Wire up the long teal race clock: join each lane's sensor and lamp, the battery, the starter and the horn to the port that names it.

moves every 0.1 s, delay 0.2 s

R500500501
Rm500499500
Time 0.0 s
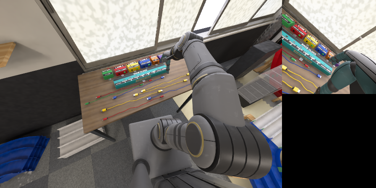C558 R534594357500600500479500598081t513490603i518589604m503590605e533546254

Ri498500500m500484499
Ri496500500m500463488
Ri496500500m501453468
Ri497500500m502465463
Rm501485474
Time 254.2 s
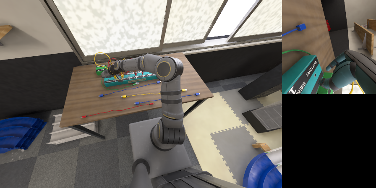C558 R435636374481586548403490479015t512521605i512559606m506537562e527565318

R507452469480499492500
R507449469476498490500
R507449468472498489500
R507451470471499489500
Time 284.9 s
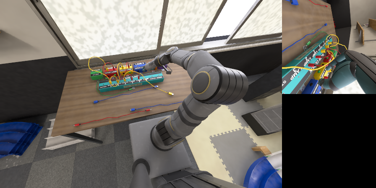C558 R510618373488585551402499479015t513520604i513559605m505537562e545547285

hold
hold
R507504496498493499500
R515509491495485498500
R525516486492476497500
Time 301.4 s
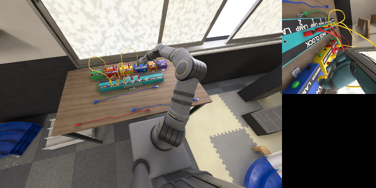C558 R501632401487587548403498477015t512520605i513559605m506536562e547564315

R530484439499499500500
R527487441498496500500
R522490443498492500500
R513496447496485499500
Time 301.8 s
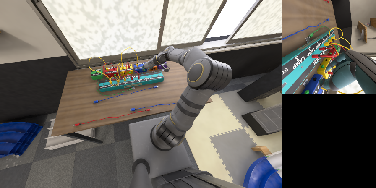C558 R511625381487587548403498477015t512520605i513559605m506536562e548551296

R505503450495479499500
R496509454493473497500
R491513457492469496500
R487516460490467493500
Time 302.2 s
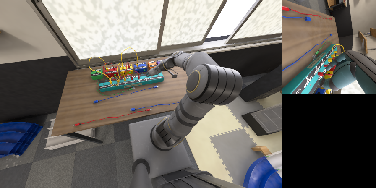C558 R516623363482588544407498464015t512520605i513559605m506536562e541546285

R485517462488467490500
R485516465486468486500
R485515467486470484500
R485514469486472481500
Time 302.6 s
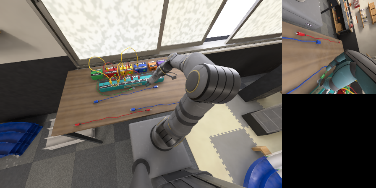C558 R512628348475593527425499434015t512520605i513559605m506536562e541547287

R486514471487474478500
R486513473488475475500
R486513474489477473500
R486512475490478472500
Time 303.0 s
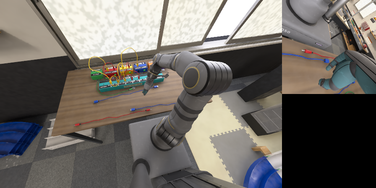C558 R508634336490599504452499412015t512520605i513559605m506536562e541549293

R486512475492479471500
R486512475494480470500
R487512476496480469500
R487512476498481468500
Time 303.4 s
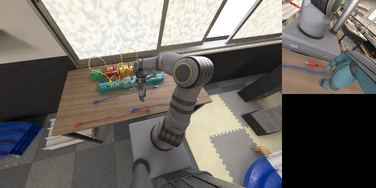C558 R504638327523597494477499403015t512520605i513559605m506536562e537553303

R488512477499481468500
R488512477501482468500
R490512477502483469500
R491511479504485473500
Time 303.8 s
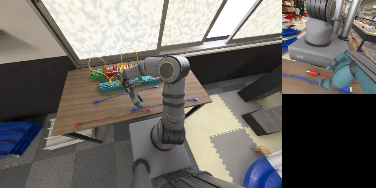C558 R501642318558582500500500400015t512520605i513559605m506536562e526560313

R493509483504488478500
R496506490503492486500
hold
hold
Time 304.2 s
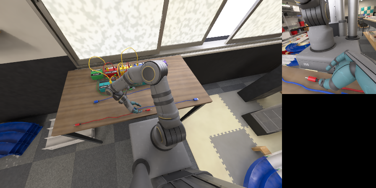C558 R498645312580558515518500402015t512520605i513559605m506536562e511569318

hold
R508503502t501503500i500497500
R515508503499501501500t501503499i500497499
R523513505t501508498i501492498m500500498
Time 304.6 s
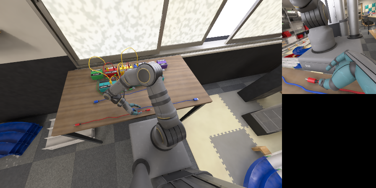C558 R498646311583552519522500402015t512520605i513559605m506536562e508571318

R526516506t500501500i500499500m499500500
R525516506500501500500t500504499i500496499m500500499
R521516505t501508498i501492498m500500498
R515513504t500499501i500501501m500500501
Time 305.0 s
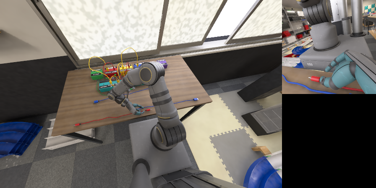C558 R504649312583553517521500402007t513526603i513553604m505536561e511571319

R511510503t500500501i500501501m500500501
R506506502t499494502i499505502m500500502
hold
hold
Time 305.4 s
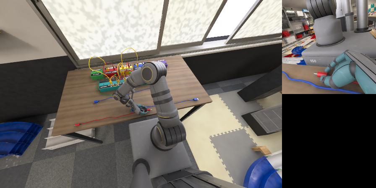C558 R510654313583553517520500402005t513527604i513552605m505536562e513572321

Rt499504500i500496500
hold
Rt499505500i500495500
Rt499501500i500498500
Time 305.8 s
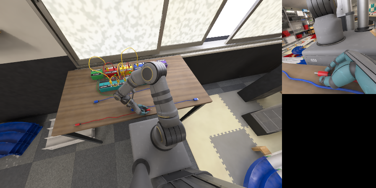C558 R510655314583553517520500402006t514526605i513552605m505536562e513572321

Rt499507498i501493498m500500499
Rt500512496i502488496m500500497
Rt500516494i502484494
Rm500500497
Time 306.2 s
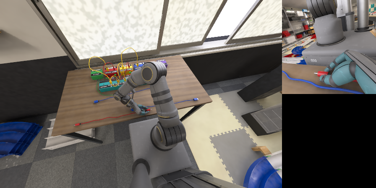C558 R510655313583553517520500402003t514528605i514550606m505536562e513572321

R501494500m500500497
R501483500
R500472500m500500497
R500465500t500510497i502489496
